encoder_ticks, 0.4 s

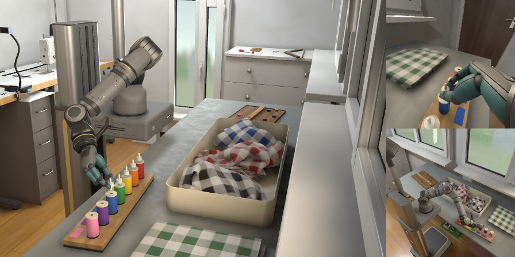R joints 44 62 -53 92 121 58 -56, 256 -535 107, 64 6 -77, 10 -99 1, 5, tips 14 25 105, 13 49 105, 6 38 55. Torso joints 552. Base. Camera 733 -1362 580, -28 91 -32, 95 30 2
2552,2759,1442,3093,3430,2712,1410,5,14,25,105,13,49,105,6,38,55,552,0,0,2048

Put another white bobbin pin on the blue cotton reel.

2551,2768,1453,3101,3463,2709,1374,0,14,36,102,15,39,102,6,38,53,552,0,0,2048
